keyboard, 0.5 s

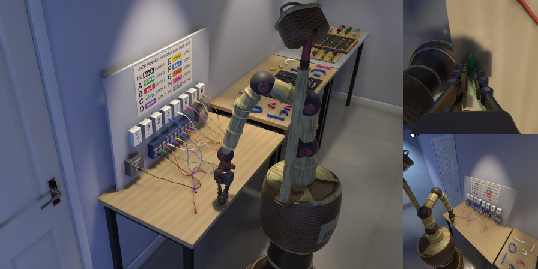R 119 1433 1624, -3 100 -6, -82 1 57, 10. Base. Camera 1453, 1 54 84, 100 -1 0

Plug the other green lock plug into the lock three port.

> a5 r57 w17 e6 x10
